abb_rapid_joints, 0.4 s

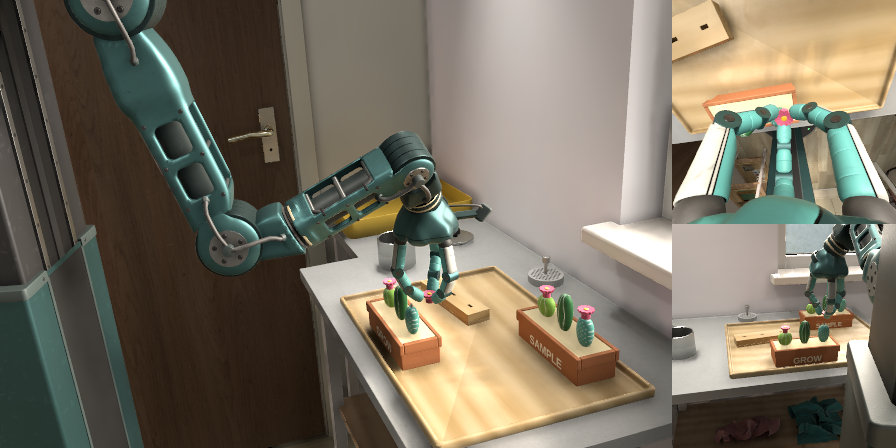R joints -6 10 106 34 -93 127, 449 103 127, 1 0 -100, -38 -93 0, 16, tips 0 -16 152, 14 8 152, -14 8 152. Torso joints 752. Base. Camera 374 -842 595, -6 94 -34, 100 3 -9
MoveAbsJ [-6.4,9.7,106.0,34.3,-92.8,127.2], vmax, fine, tool0;
g_MoveTo 16.1;
Set_thumb [0.0,-16.2,151.9];
Set_index [14.2,8.2,152.2];
Set_middle [-14.3,8.3,152.1];
Set_torso [752.1];
Set_base [0.0,0.0,0.0];

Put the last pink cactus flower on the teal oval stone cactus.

MoveAbsJ [-8.3,5.1,114.4,32.0,-93.5,133.9], vmax, fine, tool0;
g_MoveTo 1.6;
Set_thumb [0.0,-6.1,146.9];
Set_index [0.7,0.5,145.0];
Set_middle [-1.3,0.8,144.6];
Set_base [-0.1,0.0,0.0];
